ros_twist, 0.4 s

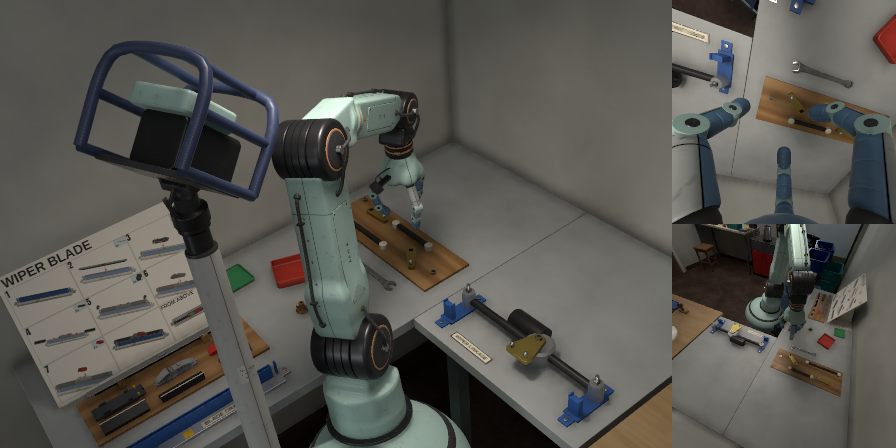R 264 -260 204, 0 0 -100, 100 0 0, 70, tips 0 -51 147, 34 20 141, -34 20 141. Base. Camera -1026 301 1227, 77 -24 -59, -39 -91 -13

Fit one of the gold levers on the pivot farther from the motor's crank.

twist: {linear: {x: 0.025, y: -0.016, z: -0.073}, angular: {x: 0.01, y: -0.02, z: -1.49}}
gripper: {position: 0.037}
thumb: {thumb_x: 0.000, thumb_y: 0.038, thumb_z: -0.031}
index: {index_x: -0.024, index_y: -0.014, index_z: -0.007}
middle: {middle_x: 0.024, middle_y: -0.014, middle_z: -0.007}
cmd_vel: {linear: {x: 0.000, y: 0.000}, angular: {z: 0.000}}
